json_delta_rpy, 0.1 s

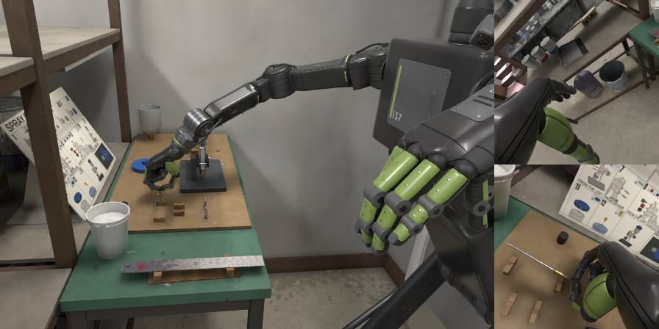R 623 -283 45, 1 15 -99, 99 -15 -1, 0, tips 18 39 106, 20 52 108, 6 45 62, -10 42 56, -22 41 51. L 334 386 351, 0 0 -100, -100 0 0, 96, tips 15 12 123, 21 -106 124, 4 -106 125, -13 -107 122, -28 -104 102. Base. Camera 559 648 534, -17 -90 -40, -98 17 4

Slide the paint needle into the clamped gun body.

{"right": {"position": {"x": 1.1, "y": 1.4, "z": 3.1}, "rotation": {"roll": 3.3, "pitch": 0.1, "yaw": -5.5}}}
